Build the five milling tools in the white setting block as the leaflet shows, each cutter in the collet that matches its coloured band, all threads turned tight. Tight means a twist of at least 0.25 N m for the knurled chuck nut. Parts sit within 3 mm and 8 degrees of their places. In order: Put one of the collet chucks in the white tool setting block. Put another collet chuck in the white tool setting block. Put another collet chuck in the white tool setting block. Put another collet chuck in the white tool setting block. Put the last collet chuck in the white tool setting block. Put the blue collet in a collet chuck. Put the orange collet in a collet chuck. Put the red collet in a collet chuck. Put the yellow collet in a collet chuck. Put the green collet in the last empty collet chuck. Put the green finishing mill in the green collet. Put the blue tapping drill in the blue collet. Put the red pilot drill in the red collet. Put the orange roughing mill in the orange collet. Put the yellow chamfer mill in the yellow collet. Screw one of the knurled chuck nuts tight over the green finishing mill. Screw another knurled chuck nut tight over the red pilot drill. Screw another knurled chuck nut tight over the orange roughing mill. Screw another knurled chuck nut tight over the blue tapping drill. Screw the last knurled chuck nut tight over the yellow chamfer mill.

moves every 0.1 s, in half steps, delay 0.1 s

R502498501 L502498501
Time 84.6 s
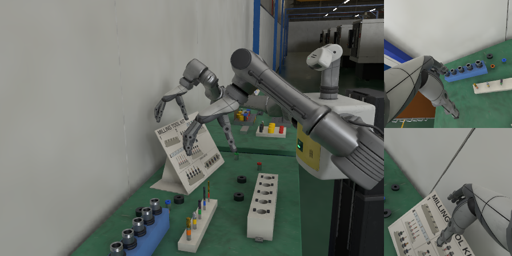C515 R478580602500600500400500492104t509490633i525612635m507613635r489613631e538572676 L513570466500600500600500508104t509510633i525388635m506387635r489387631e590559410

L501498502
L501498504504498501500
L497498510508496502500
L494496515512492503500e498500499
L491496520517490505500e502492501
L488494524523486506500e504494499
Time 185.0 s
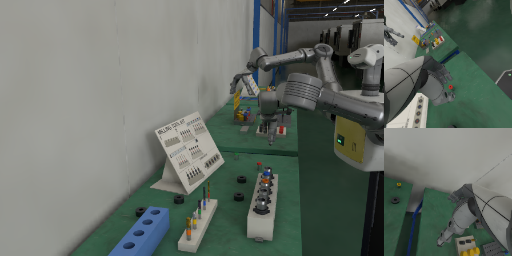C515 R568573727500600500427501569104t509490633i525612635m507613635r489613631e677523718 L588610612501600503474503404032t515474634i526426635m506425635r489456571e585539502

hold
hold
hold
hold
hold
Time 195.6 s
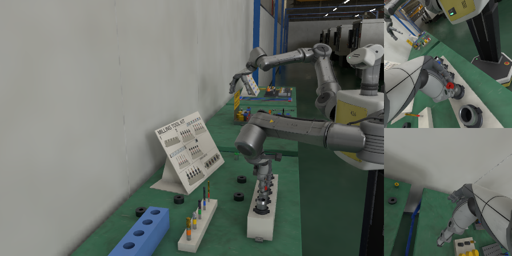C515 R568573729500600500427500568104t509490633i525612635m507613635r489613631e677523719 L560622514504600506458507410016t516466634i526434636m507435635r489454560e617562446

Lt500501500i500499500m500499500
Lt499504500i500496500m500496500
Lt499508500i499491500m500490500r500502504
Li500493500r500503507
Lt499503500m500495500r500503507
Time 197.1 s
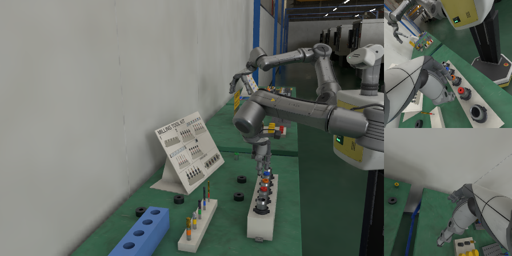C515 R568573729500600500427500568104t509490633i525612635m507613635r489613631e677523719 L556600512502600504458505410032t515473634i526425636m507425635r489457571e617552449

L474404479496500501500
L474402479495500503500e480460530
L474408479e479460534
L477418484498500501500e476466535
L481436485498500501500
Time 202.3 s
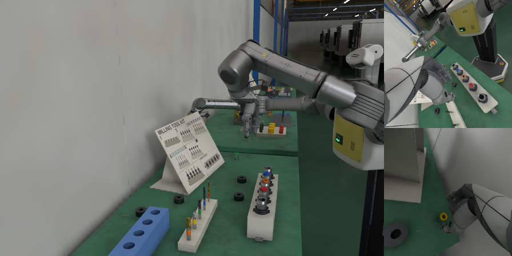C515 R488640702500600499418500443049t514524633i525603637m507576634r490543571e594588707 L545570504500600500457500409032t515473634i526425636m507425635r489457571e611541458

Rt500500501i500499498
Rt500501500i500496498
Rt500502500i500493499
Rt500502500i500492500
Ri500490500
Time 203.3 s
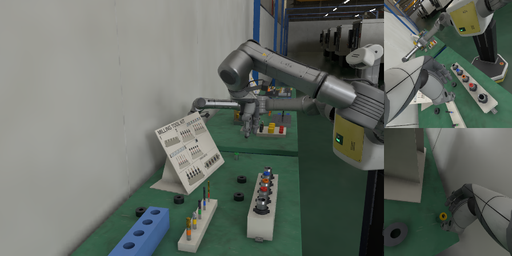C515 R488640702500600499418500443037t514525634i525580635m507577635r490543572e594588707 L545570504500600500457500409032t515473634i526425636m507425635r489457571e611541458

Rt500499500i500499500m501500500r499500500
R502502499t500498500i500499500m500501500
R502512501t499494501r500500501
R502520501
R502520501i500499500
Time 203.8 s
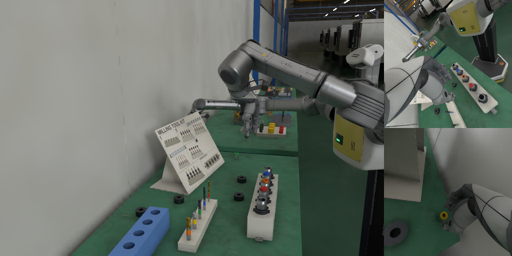C515 R488643702500600499418500443036t514525634i525577635m507576635r489543572e594589706 L545570504500600500457500409032t515473634i526425636m507425635r489457571e611541458

R502516501502500501500
hold
hold
Rt500501500
Rt501504500i500496500m500496500
Rt501507500i500493500m500493500
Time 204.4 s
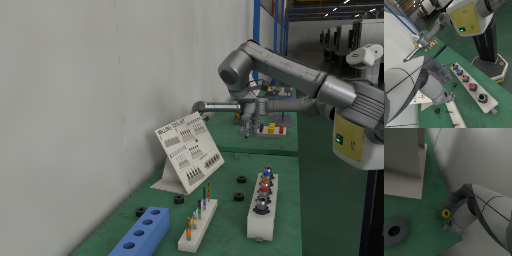C515 R488645702500600500418500443036t514525634i525577635m507576635r489543572e594590706 L545570504500600500457500409032t515473634i526425636m507425635r489457571e611541458

Rt502510500i500490500m500490500
Rt502510500i500489500m500489500
Rt499500500i500499500m500499500
Rt500504499i500498499m500499499r500500498
Rt501510497i499496498m500498498r500500497
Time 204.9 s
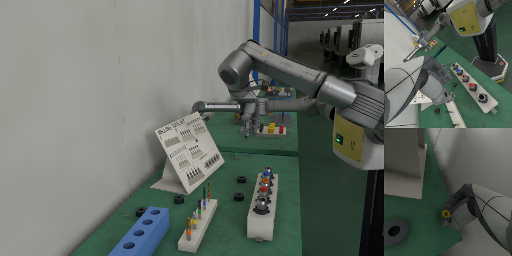C515 R488645703500600500418500443018t516533634i526567636m507566635r489543572e594590706 L545570504500600500457500409032t515473634i526425636m507425635r489457571e611541458

Rt501515496i499492498m500493498r500500497
R503484497t501513496m500494498r500500497
R503468497500498500500t501512496i499491497r500500497
R504442499500494500500t500509498i499493498m500496499r500500497
R505420497500488500500t500509498r500500497
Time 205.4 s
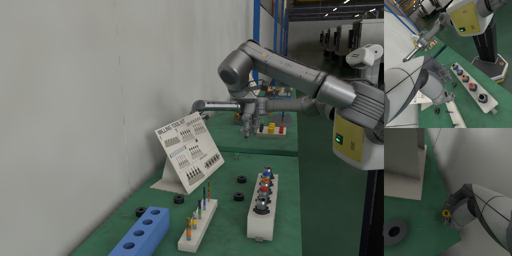C515 R488641702500600500419500442013t516536633i526566635m507564634r489543567e594587706 L545570505500600500457500409032t515473634i526425636m507425635r489457571e611541458

R505400495500484500500t500512497i498492498m500495498r500501497
R506390491500482500500t501514496r500501497
R509386490500482500500t501515495i498491497m499494497r500501497
R512386487500482500500t501515495
R513386483500482500500t501514495r500501498
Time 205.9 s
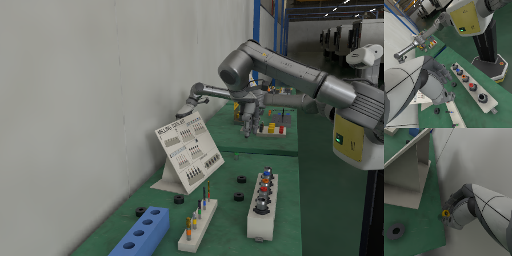C515 R489615701500600500428500430012t516536634i526566635m506564634r489544562e590574703 L545570504500600500457500409032t515473634i526425636m507425635r489457571e611541458

R516388479500480500500t501514495m500495498
R520392470500480500500t501514495r500502499e478436465
R526394463501482498500t500514495e485436469
R532400455501482498500t500514495
R539406444500482500500t500514495
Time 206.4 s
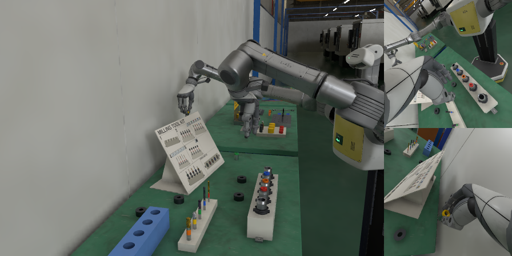C515 R493587694500600500441500419012t516536634i526566635m506563634r489547560e587559698 L545570504500600500457500409032t515473634i526425636m507425635r489457571e611541458

R549426432500480500500t500514496
R556444421498480499500t500514496
R559470414498482499500t500514496
R561494408499482498500t500514495e520514526
R562512404499480498500t500514495e521516524
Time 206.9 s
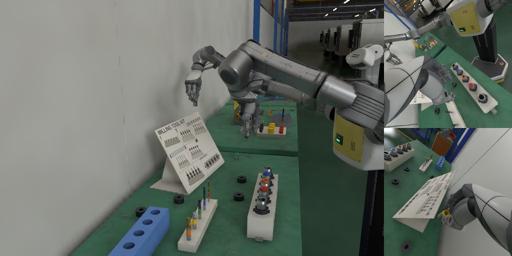C515 R506572675499600501456500410012t516536634i526566635m506563634r489547560e594559705 L545570504500600500457500409032t515473634i526425636m507425635r489457571e611541458

R561522406498480499500t500514495e512524518
R561528406496482499500t500514496e511526515
R561530406497482497500t500514496
R563528407499480498500t500514496
R563530407498480499500t500514495
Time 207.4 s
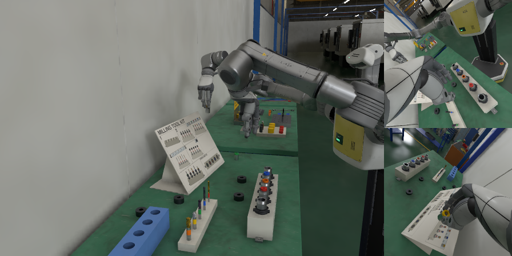C515 R521578651500600501472501404012t516536634i526566635m506563634r489547560e597563710 L545570504500600500457500410032t515473634i526425636m507425635r489457571e611541458

R561528406496482499500t500514495
R561528406496482499500t500514495
R561528406498480499500t499514496
R561528406498480499500t499514496e475518477
R561528406499482498500t499514496e472514472
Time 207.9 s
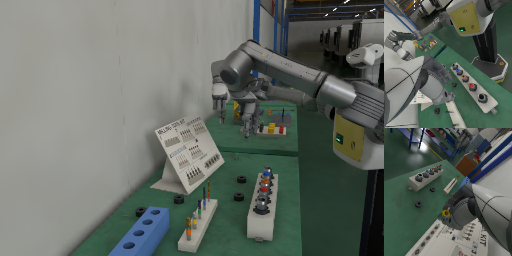C515 R537586627499600501490501401012t516536634i526566635m506563634r489547560e594568708 L545570504500600500457500409032t515473634i526425636m507425635r489457571e611541458

R563528407499482498500t499514495
R563528407498480499500t499514495
R561526408498480499500t499514495
R560526410498482499500t499514496
R561526408498482499500t499514496
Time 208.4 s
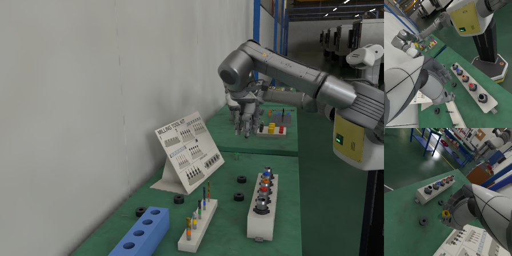C515 R552593603500600501507501400012t516536634i526566635m506563634r489547560e586573698 L545570504500600500457500410032t515473634i526425636m507425635r489457571e611541458

R563528409498482499500t499514496
R560530410498482499500t499514495
R559534414498482499500t499514495e465520437
R559536414498480499500t499514495
R553538423498482499500t499514496
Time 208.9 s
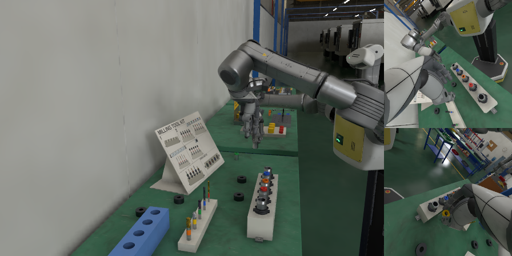C515 R568602579500600500524500403012t516536634i526566635m506563634r489547560e576578682 L545570504500600500457500410032t515473634i526425636m507425635r489457571e611541458

R546540435498484499500t499514496
R529538460498490499500t499514496
R515532483498494501500t499514495
R507520498t498514495
Rt498514495
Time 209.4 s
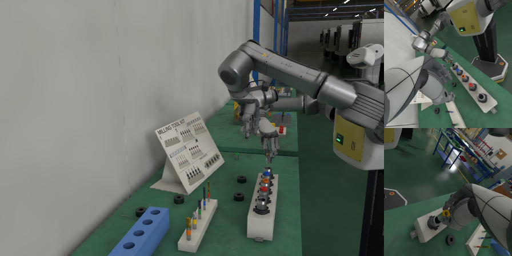C515 R575612566500600500534500406012t516536634i526566635m506563634r489547560e572584673 L545570504500600500457500410032t515473634i526425636m507425635r489457571e611541458

R503498503500500500500t498514495
Rt498514496
R502498501t498514496
Rt498514496
Rt498514495
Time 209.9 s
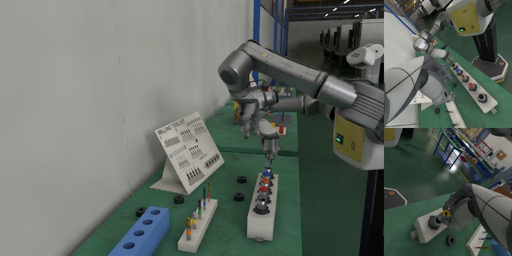C515 R576612566500600500534500406012t516536634i526566635m506563634r489547560e572584673 L545570504500600500457500409032t515473634i526425636m507425635r489457571e611541458

Rt498514495
R501498502t498514495
R501500504t498514495
Rt498514496
Rt498514496
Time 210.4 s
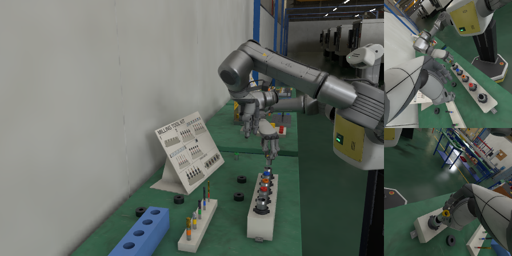C515 R575613566500600500534500406012t516536634i526566635m506563634r489547560e573584673 L545570504500600500457500409032t515473634i526425636m507425635r489457571e611541458

Rt498514496
Rt498514495
R501500502t498514495
R499504504497500497500t497514495
R497506505493500494500t497514496
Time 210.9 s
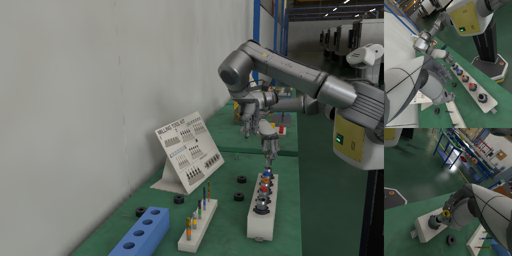C515 R575613566500600500534500406012t516536634i526566635m506563634r489547560e573585674 L545570504500600500457500409032t515473634i526425636m507425635r489457571e611541458

R497508505t497514496
R499510504494500498500t497514496
R501510502t497514495
R501510502t497514495
R501508502500500500500t497514495
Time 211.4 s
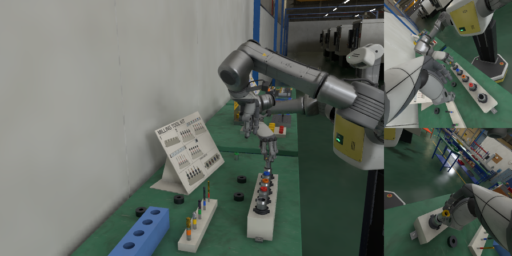C515 R575616567503600495534494406012t516536634i526566635m506563634r489547560e574589676 L545570504500600500457500409032t515473634i526425636m507425635r489457571e611541458

R502510501t497514495
R502510501t497514495
R501510502t497514496
R503510503t497514496
R503510503t497513496
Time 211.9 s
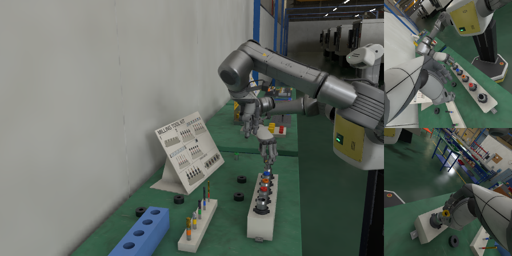C515 R575619567503600495534494406012t516536634i526566635m506563634r489547560e575591676 L545570504500600500457500409032t515473634i526425636m507425635r489457571e611541458

R502508501t497514495
R502508501t497514495
R502510501t497514495
R503510503t496514496
R503506503t496514496
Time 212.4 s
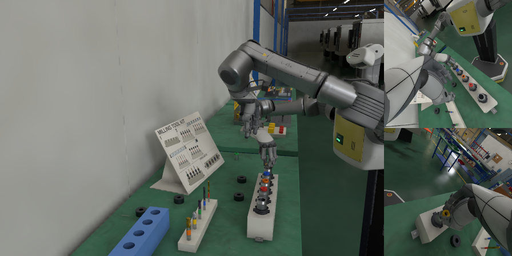C515 R575622567503600495534494406012t516536634i526566635m506563634r489547560e575593676 L545570504500600500457500409032t515473634i526425636m507425635r489457571e611541458

Rt496513496
Rt496513495
Rt496514495
Rt496512496i499492497m500496498
Rt498506499i499496499m500498499
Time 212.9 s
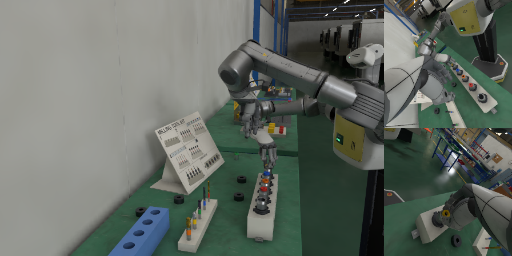C515 R575622567503600495534494406013t516536634i526566635m506563634r489547560e575593676 L545570504500600500457500409032t515473634i526425636m507425635r489457571e611541458

Rt500500501i500501500m500501500
Rt500499500
Ri500501500m500501500
Rt500499500i500501500m500501500
R502500501t500498500i500502500m500502500
Rt499494500i500506500m500508501r500499502
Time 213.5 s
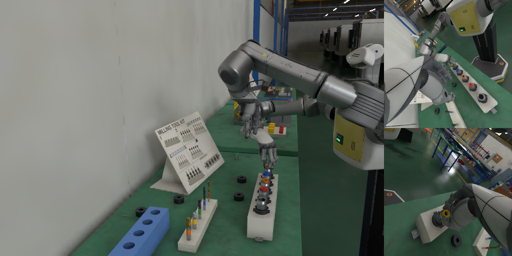C515 R575622567503600495534494406017t516534634i526569635m506565634r489547560e575593676 L545570504500600500457500409032t515473634i526425636m507425635r489457571e611541458

Rt499491500i500506500m500511501r500498505
Rt498491500m501512501r500497507
Rt499497500m501507501r500498507
Rm500501500r500499506
Rm500498500
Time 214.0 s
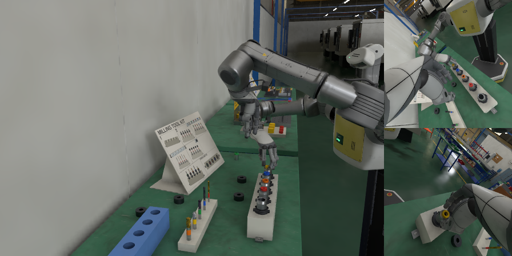C515 R575623567503600495534494406034t514526634i526575636m507577635r489543569e575593676 L545570504500600500457500409032t515473634i526425636m507425635r489457571e611541458

Rt500501500m500497500
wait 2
R501496502 L503496503
R501486502e498488499 L503486503e492492506
R501472502e498472499 L501470502e492476506
R504456501e499458498 L503454503e492462506
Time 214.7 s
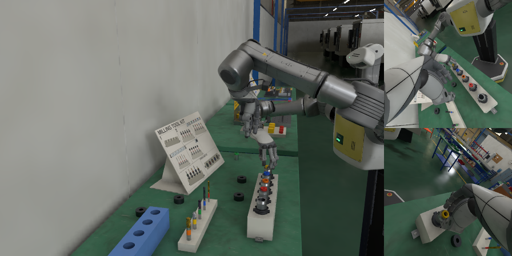C515 R574621567503600495534494406032t515526634i526575636m507575635r489543571e575590676 L545568504500600500457500409032t515473634i526425636m507425635r489457571e611538458

R504446501e499452498 L503446503e492454508
R502444501e499452498 L504446501e492454508
R501452502e499456498 L501452502e492458506
R501454502e501458498 L501454502e492458506
R501456502e501458498 L501454502e493458504
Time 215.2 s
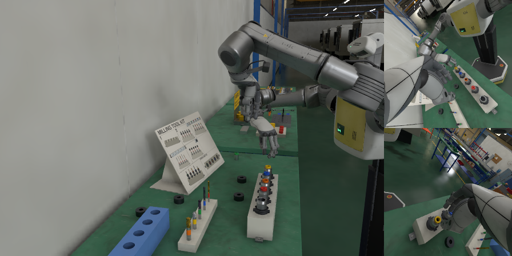C515 R575608567503600495534494406032t515526634i526575636m507575635r489543571e575577676 L545555504500600500457500410032t515473634i526425636m507425635r489457571e610526459

R502462501e501462498 L504462501e495460503
R504478501e501476498 L504478501e496474501
hold
hold
hold
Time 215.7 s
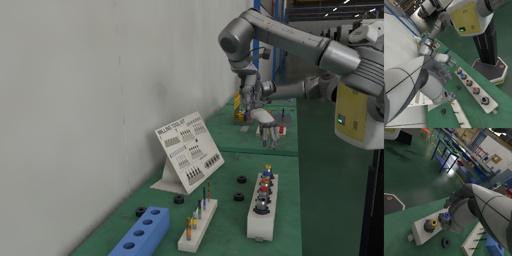C515 R575602567503600495534494406032t515527634i526575636m507575635r489543571e575572676 L545549504500600500458500409032t515473634i526425636m507425635r489457571e611520458

hold
hold
B500503497
B501512490
B503525480
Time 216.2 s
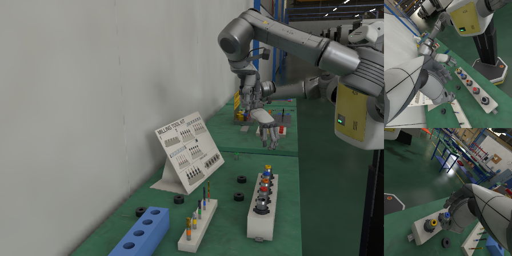C515 R575601567503600495533494406032t515527634i526575636m507575635r489543571e576572676 L545549504500600500457500410032t515473634i526425636m507425635r489457571e609520457

B505538471
B507548463
B509555456
B510560451
B510563450
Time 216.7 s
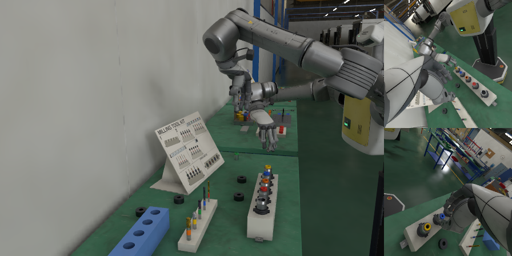C515 R572601558502600495521495402032t515527634i526575636m507574635r489543571e588572665 L534549500500600500446500416032t515473634i526425636m507425635r489457571e590520445

B509563450
B509560452
B508554456
B507546463
B505537471
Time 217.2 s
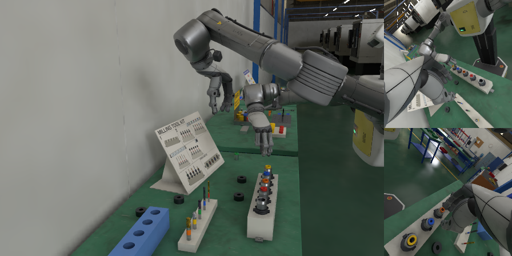C515 R566602547502600495504495400032t515527634i526575636m507574635r489543571e600572651 L519549496500600501432500427032t515473634i526425636m507425635r489457571e565520433

B503526479
L507496506 B501512489
hold
hold
hold
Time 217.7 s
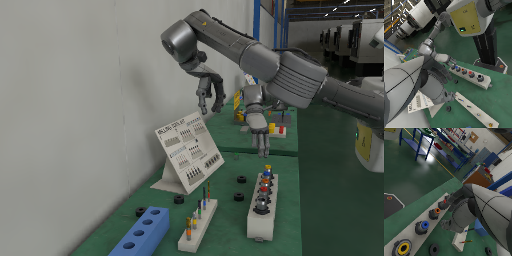C515 R564601545501600494499494400032t515527634i526575636m507574635r489543571e603572648 L514549497500600500428500430032t515473634i526425636m507425635r489457571e559520431

hold
hold
hold
hold
hold
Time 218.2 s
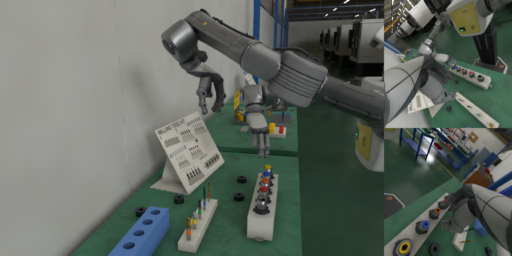C515 R564602545501600495499495400032t515527634i526575636m507574635r489543571e603572648 L514549497500600500428500430032t515473634i526425636m507425635r489457571e560520431

hold
hold
R502502517t500498500i500502500m500502500
R501508537500502500500
R500514564
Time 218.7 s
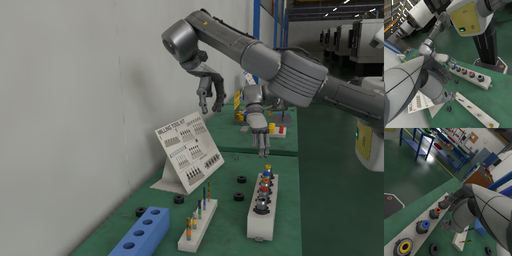C515 R564602548501600495498495400033t515526634i526575636m507575635r489543571e605572650 L514549497500600500428500430032t515473634i526425636m507425635r489457571e559520431

R499518584502502501500
R497524600502504501500
R495526606502504501500
R494526610502504501500
R495526608502504499500
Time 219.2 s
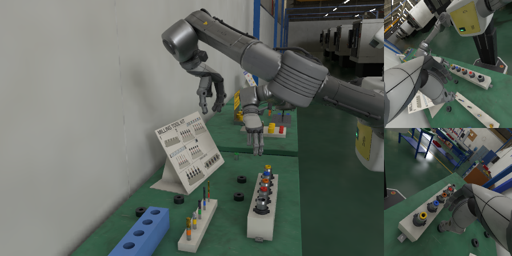C515 R562608572500600495495495400035t514525634i526576636m507576635r489543571e622573663 L514549497500600500428500430032t515473634i526425636m507425635r489457571e560520431

R495526606502504499500
R497526607502504501500
R497524609502504501500
R495524608504504499500e542490521
R495526608504504499500e531492514
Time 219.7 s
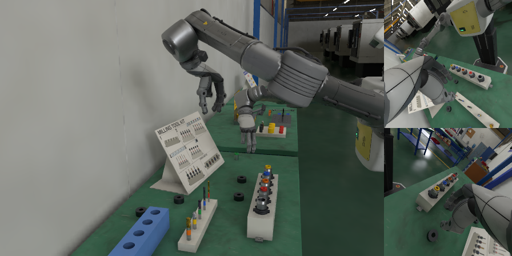C515 R561615601500600496492496400036t514525634i526576636m507576635r489543571e637572671 L514549497500600500428500430032t515473634i526425636m507425635r489457571e559520431

R495526606e528498511
R495526606502504501500e524496510
R495526606504504501500
R495524606504504501500
R495524606502504501500
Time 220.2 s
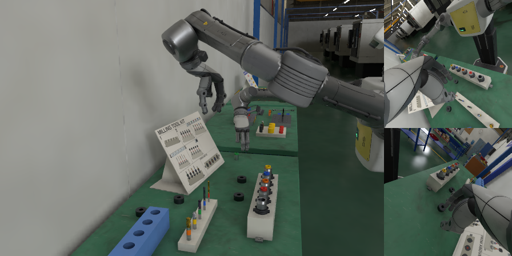C515 R559623630500600497488497401036t514525634i526576636m507576635r489543571e644571674 L514549497500600500428500430032t515473634i526425636m507425635r489457571e559520431

R495526606502504501500
R493528606504504499500
R494530604504504499500
R495534600504504501500
R495538592504504501500e471510486
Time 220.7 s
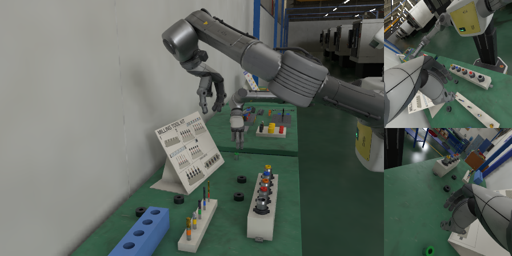C515 R558630658500600498485498401036t514525634i526576636m507576635r489543571e643574673 L514549497500600500428500430032t515473634i526425636m507425635r489457571e559520431

R496540578504504501500
R498536549
R499532520
R499518504
hold
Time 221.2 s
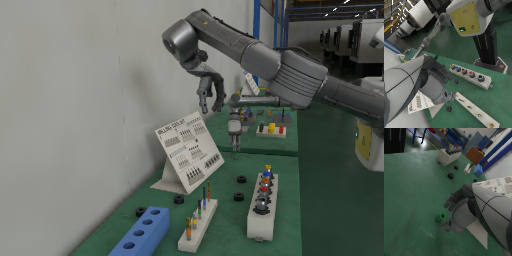C515 R557640673500600499483499402036t514525634i526576636m507576635r489543571e638577670 L514549497500600500428500430032t515473634i526425636m507425635r489457571e560520431

hold
hold
hold
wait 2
R501496496
R502496494
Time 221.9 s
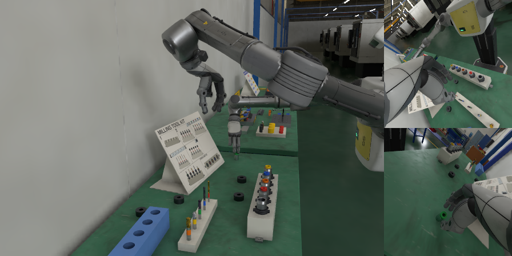C515 R556641673500600500483500402036t514525634i526576636m507576635r489543571e638576670 L514549497500600500428500430032t515473634i526425636m507425635r489457571e559520431

hold
hold
hold
R503508497
R502518494
R502522494
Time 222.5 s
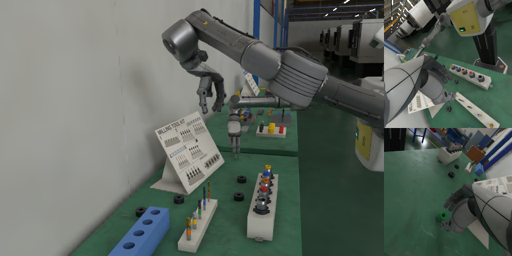C515 R557642673500600500483500402036t514525634i526576636m507576635r489543571e638578670 L514549497500600500428500430032t515473634i526425636m507425635r489457571e559520431

R502516494
R503508495
hold
hold
Rt500502500i500498500m500499500
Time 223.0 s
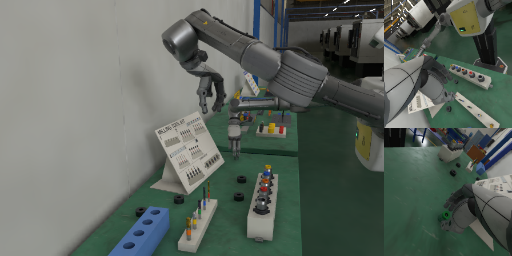C515 R557645672500600500483500402036t514525634i526576636m507576635r489543571e638579670 L514549497500600500428500430032t515473634i526425636m507425635r489457571e559520431

R502498499t501505500i500494500m500495500
Rt501508500i500491500m500492500
Rt502510500i500489500m500489500
Rt502510500i500494500m500490500
Rt500503500i500494500m500495500
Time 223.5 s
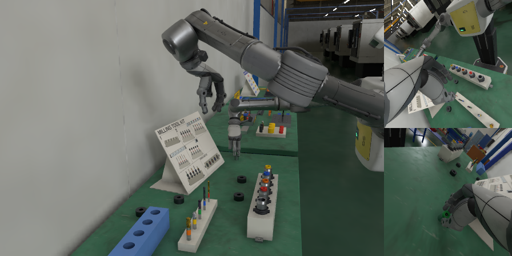C515 R557645672500600500483500402015t516534634i526566636m507566636r489543571e638579670 L514549497500600500428500430032t515473634i526425636m507425635r489457571e559520431

Ri499498499m500499499
Rt500507497i499495498m500497498r500500499
Rt501515495i498494497m499494497r500500497
Rt501512496i499495498m499496498
R502494499t501511497i499494498m500495498r500500497
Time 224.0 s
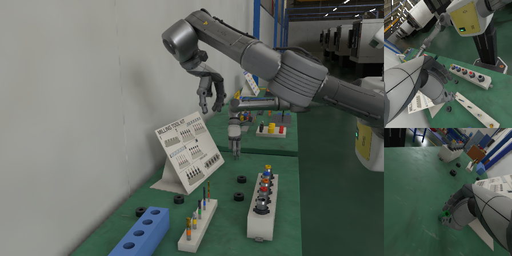C515 R557645672500600500483500402013t516535633i526564635m506565635r489544568e638579670 L514549497500600500428500430032t515473634i526425636m507425635r489457571e559520431

R503482497t500510497m500495498r500500497
R502466494500502500500t500510497r500500497
R501444482t500510497r500500497
R501426463500504500500t500511497r500501497
R502424436500504500500t500512496i499493498m500494497r500501497e519466513
